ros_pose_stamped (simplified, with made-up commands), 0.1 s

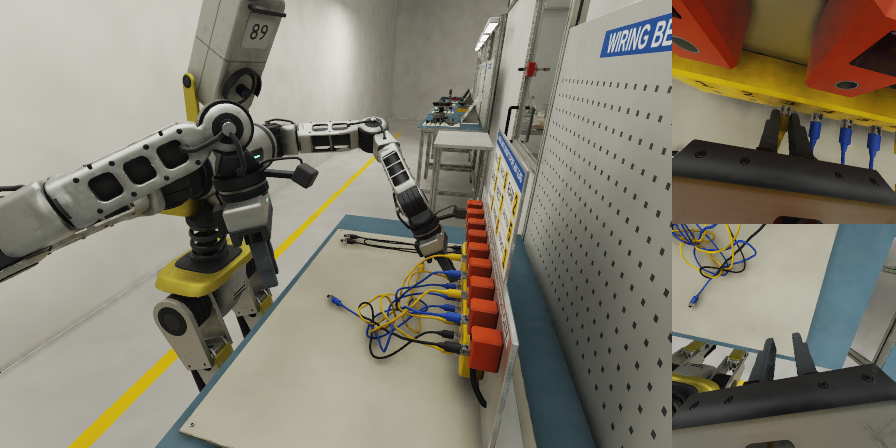R 326 -348 263, 18 7 -98, 42 -91 1, 24. L 591 84 68, 54 0 -84, 0 -100 0, 14. Base. Camera 553 -764 530, -27 88 -38, 95 30 0
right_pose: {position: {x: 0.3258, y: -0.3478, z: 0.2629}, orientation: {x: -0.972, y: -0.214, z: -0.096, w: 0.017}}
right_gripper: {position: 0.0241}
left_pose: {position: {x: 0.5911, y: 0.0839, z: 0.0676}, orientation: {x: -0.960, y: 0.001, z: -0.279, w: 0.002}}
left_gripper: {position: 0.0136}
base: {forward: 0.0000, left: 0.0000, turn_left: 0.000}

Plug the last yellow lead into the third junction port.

right_pose: {position: {x: 0.3278, y: -0.3481, z: 0.2620}, orientation: {x: -0.972, y: -0.214, z: -0.095, w: 0.018}}
left_pose: {position: {x: 0.6003, y: 0.0832, z: 0.0666}, orientation: {x: -0.960, y: 0.004, z: -0.281, w: -0.003}}
left_gripper: {position: 0.0116}
base: {forward: 0.0003, left: -0.0001, turn_left: 0.000}
